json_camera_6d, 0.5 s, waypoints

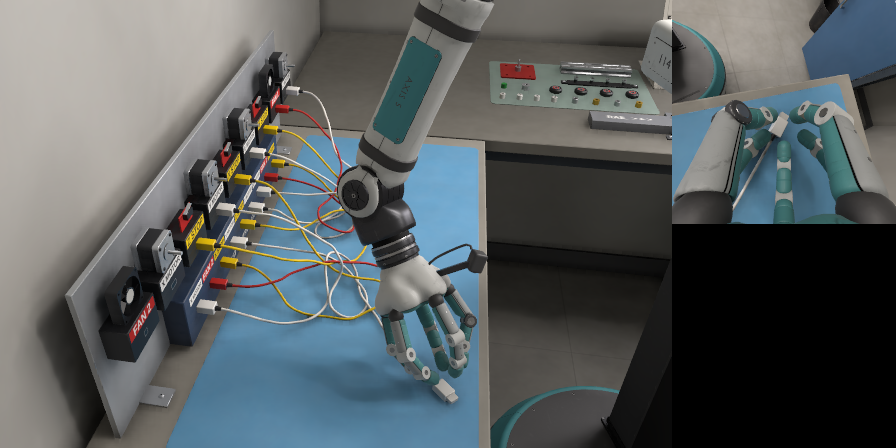R 140 187 835, 37 93 1, -92 37 -15, 34, tips 0 -25 147, 23 -8 146, 15 20 146, -15 20 147, -23 -8 147. Camera 688, -1 -81 -59
{"arm": {"position": [0.140, 0.187, 0.835], "rotation": [0.144, -0.049, -0.988, -0.916, 0.372, -0.152], "gripper": 0.034, "thumb": [0.000, -0.025, 0.147], "index": [0.023, -0.008, 0.146], "middle": [0.015, 0.020, 0.146], "ring": [-0.015, 0.020, 0.147], "little": [-0.023, -0.008, 0.147]}}

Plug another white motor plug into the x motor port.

{"arm": {"position": [0.139, 0.205, 0.847], "rotation": [0.144, -0.049, -0.988, -0.917, 0.370, -0.152], "gripper": 0.026, "thumb": [0.000, -0.019, 0.147], "index": [0.019, -0.006, 0.146], "middle": [0.013, 0.017, 0.146], "ring": [-0.012, 0.015, 0.147], "little": [-0.018, -0.006, 0.147]}}
